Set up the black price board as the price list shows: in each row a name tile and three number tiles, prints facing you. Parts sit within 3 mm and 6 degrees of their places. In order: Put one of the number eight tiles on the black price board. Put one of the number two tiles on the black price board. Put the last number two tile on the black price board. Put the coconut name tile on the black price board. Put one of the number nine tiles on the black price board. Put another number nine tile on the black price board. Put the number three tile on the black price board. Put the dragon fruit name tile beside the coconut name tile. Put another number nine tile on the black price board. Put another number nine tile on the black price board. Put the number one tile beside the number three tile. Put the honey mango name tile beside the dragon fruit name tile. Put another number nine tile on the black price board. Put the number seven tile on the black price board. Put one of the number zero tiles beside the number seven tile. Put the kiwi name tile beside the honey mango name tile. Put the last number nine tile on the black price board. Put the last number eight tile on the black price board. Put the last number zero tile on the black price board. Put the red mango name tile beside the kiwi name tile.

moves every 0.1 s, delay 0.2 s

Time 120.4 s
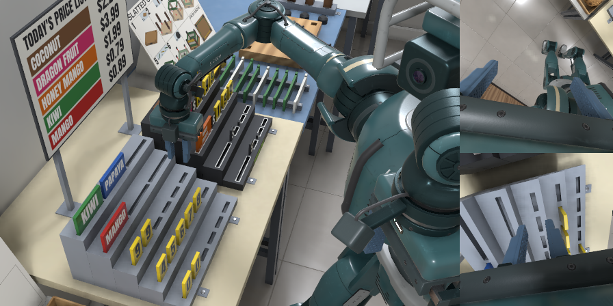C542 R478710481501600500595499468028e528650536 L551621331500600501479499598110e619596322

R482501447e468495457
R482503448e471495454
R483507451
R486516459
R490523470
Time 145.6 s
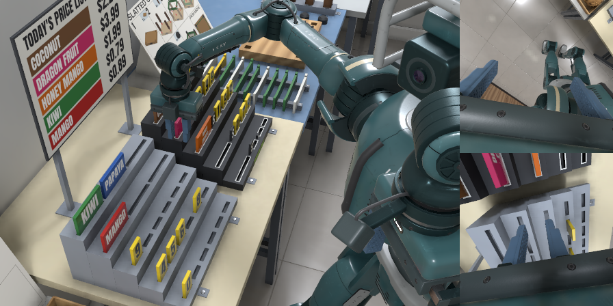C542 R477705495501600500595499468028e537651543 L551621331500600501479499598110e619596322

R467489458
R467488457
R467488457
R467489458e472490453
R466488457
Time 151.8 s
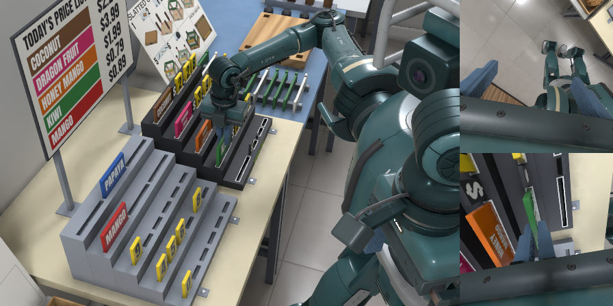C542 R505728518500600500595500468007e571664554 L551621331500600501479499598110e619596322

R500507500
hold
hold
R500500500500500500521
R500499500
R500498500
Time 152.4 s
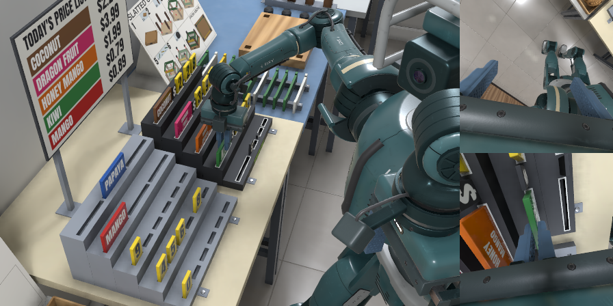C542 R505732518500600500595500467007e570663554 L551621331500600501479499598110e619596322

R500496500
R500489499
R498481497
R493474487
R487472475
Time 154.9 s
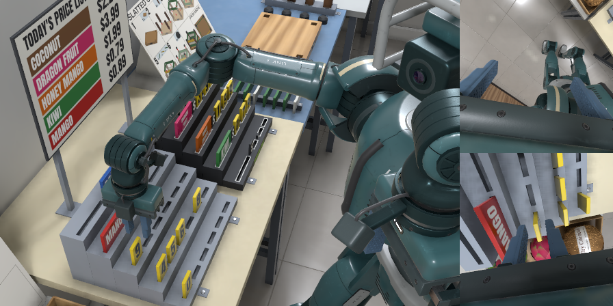C542 R461715429501600500595499467028e500649491 L551621331500600501479499598110e619596322

R500513501
hold
R500501501
hold
hold
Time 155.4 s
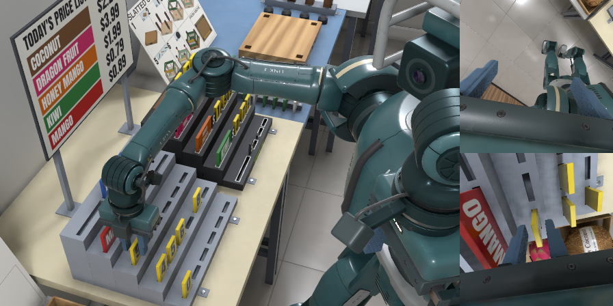C542 R459723426501600500595499467028e499653488 L551621331500600501479499598110e619596322

hold
R500499500500500500472
hold
hold
hold
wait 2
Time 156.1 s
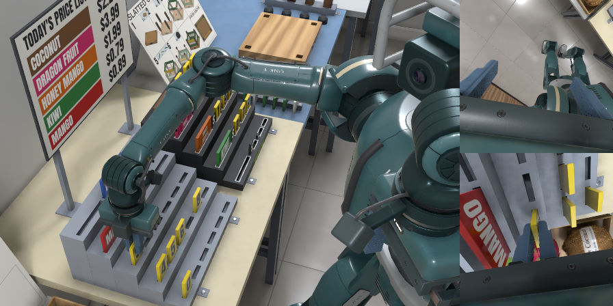C542 R459723426501600500595499467008e499653488 L551621331500600501479499598110e619596322

R500494500
R500482501
R505475509
R513475523e508482528
R520482536e512484540
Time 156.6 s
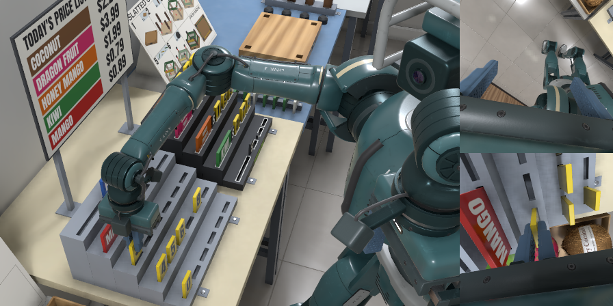C542 R459720427501600500595499467007e500652488 L551621331500600501479499598110e619596322

R524490544
R527497548
R528499549
R528500549
R527501549
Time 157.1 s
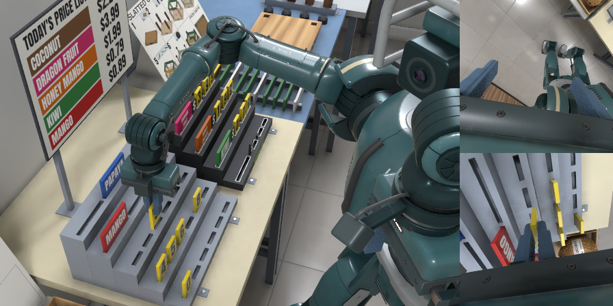C542 R470712446500600500595500467007e507645510 L551621331500600501479499598110e619596322

R527501550
R528500550
R528500549
R527500549
R526500549
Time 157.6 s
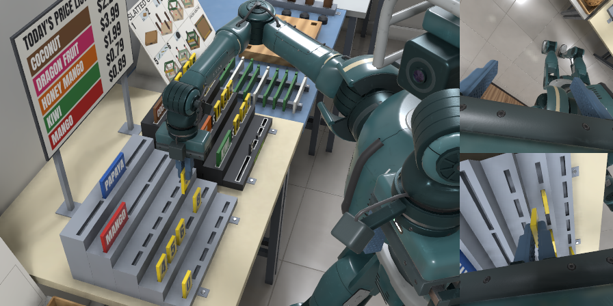C542 R485712473500600500595500467007e526649535 L551621331500600501479499598110e619596322

R527501549
R527501549
R527500549
R527500550e557525510
R527500550
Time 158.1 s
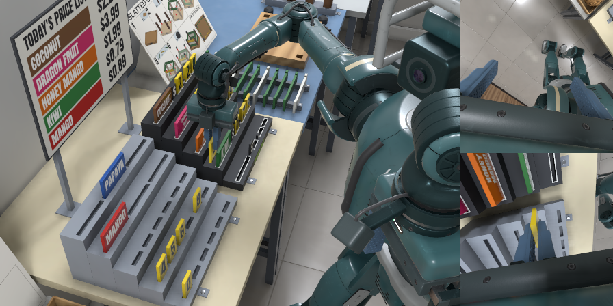C542 R500712499500600500595500467007e554658551 L551621331500600501479499598110e619596322

R526500548
R527500549
R527501549e545508494
R526501549e541499493
R526501549e538494492
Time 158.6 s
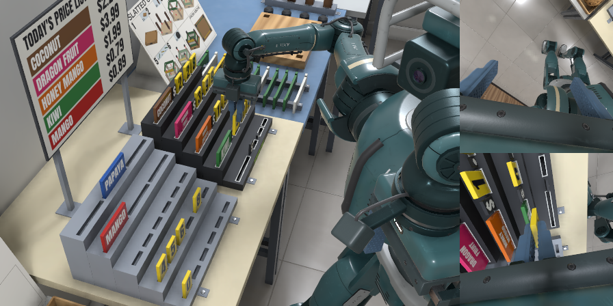C542 R515712526500600499595500468007e584670553 L551621331500600501479499598110e619596322

R526502549
R525509547
R524520544
R519531535e515505493
R513539523e509507495
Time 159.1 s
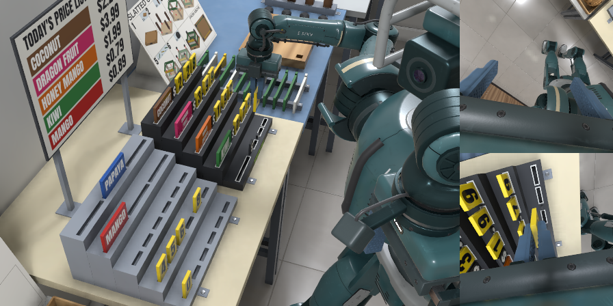C542 R530714552500600499595499467007e604669548 L551621331500600501479499598110e619596322

R506538511e504507497
R502530504e500505499
R500519501e500505499
R500508499e499501500
hold
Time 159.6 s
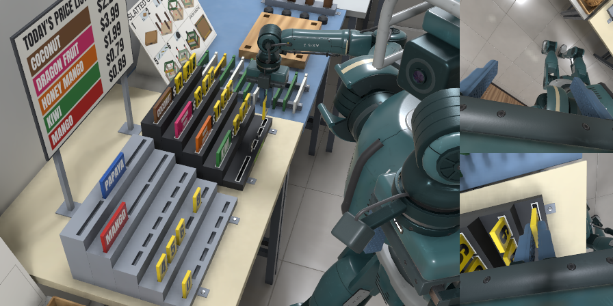C542 R536732564501600499595499467007e608672546 L551621331500600501479499598110e619596322

hold
hold
R500502500
R500504501
R500508501
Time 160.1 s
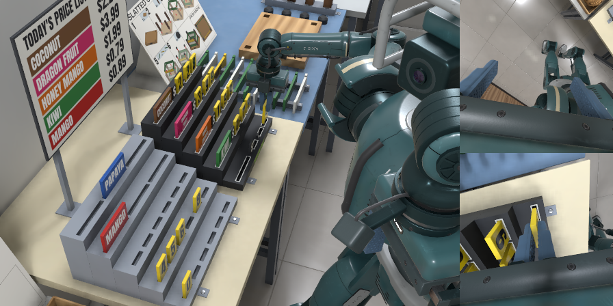C542 R536734563500600499595500467007e608672546 L551621331500600501479499598110e619596322

R500511500
R500512500
R500511500e498504500
R500507500e500505499
hold
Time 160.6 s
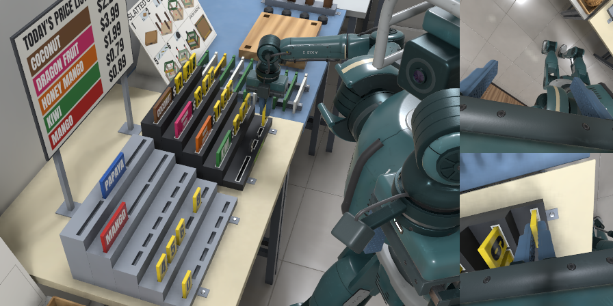C542 R536740564501600499595499467007e608672546 L551621331500600501479499598110e619596322

hold
R500500500500500500521
R500499500
R500498500
R500496500
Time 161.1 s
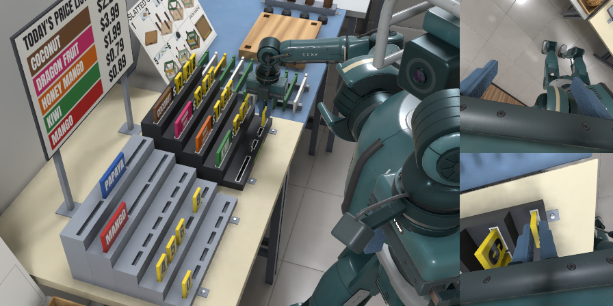C542 R536741564500600500595500467014e608674546 L551621331500600501479499598110e619596322

R500489499
R499480497
R495470489e499496501
R489466479e495497503
R482472467e488496506
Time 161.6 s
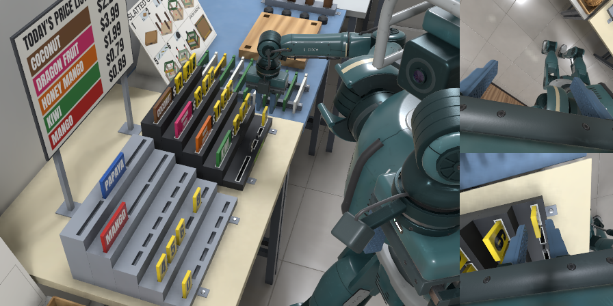C542 R536734563500600500594500467028e608672546 L551621331500600501479499598110e619596322

R479483458e481496508
R477490453e476497509
R477496452e472499509
R476498453e467496510
R475498452e462493510
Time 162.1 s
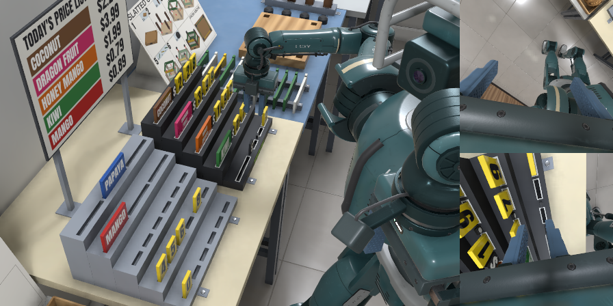C542 R525723542501600500595500467028e601670549 L551621331500600501479499598110e619596322

R477498452e458492508
R477498453e453490505
R476498453
R476498453
R476498452
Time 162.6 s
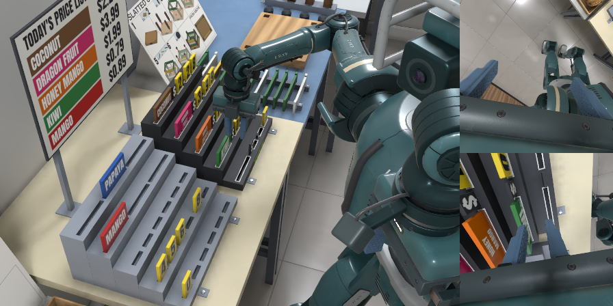C542 R512722516501600501595500468028e579666554 L551621331500600501479499598110e619596322

R477498452
R477498453
R476499453
R476502453500500500500e446483472
R477506455
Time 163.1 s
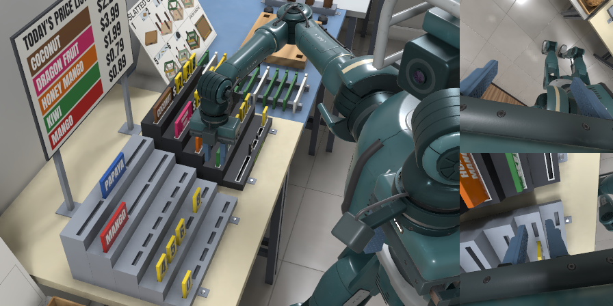C542 R499721490501600501595500467028e548658549 L551621331500600501479499598110e619596322

R482513465
R489521477
R494524489
R498521497
R500512500
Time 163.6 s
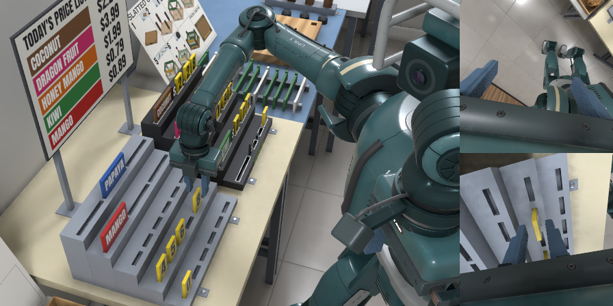C542 R489728472501600501595500467028e525653535 L551621331500600501479499598110e619596322

hold
R500501500
hold
R500500500500500500472
hold
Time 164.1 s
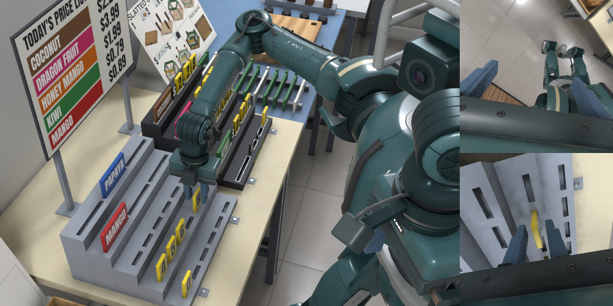C542 R489732471500600501595500467028e524655534 L551621331500600501479499598110e619596322

hold
hold
hold
hold
R500498500
